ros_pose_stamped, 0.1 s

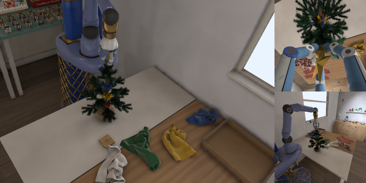R 447 -149 441, 1 -2 -100, 78 63 -1, 14, tips 0 -13 145, 11 8 145, -16 9 145. Base. Camera 1257 -789 1211, -48 55 -68, 66 74 13
pose: {position: {x: 0.4469, y: -0.1493, z: 0.4408}, orientation: {x: 0.432, y: 0.902, z: -0.009, w: 0.009}}
gripper: {position: 0.0136}
thumb: {thumb_x: 0.0000, thumb_y: -0.0125, thumb_z: 0.1454}
index: {index_x: 0.0111, index_y: 0.0079, index_z: 0.1453}
middle: {middle_x: -0.0159, middle_y: 0.0089, middle_z: 0.1454}
base: {forward: 0.0000, left: 0.0000, turn_left: 0.000}

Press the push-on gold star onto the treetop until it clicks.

pose: {position: {x: 0.4477, y: -0.1483, z: 0.4316}, orientation: {x: 0.432, y: 0.902, z: -0.009, w: 0.005}}
thumb: {thumb_x: 0.0000, thumb_y: 0.0105, thumb_z: 0.1314}
index: {index_x: -0.0167, index_y: -0.0100, index_z: 0.1235}
middle: {middle_x: 0.0132, middle_y: -0.0080, middle_z: 0.1244}
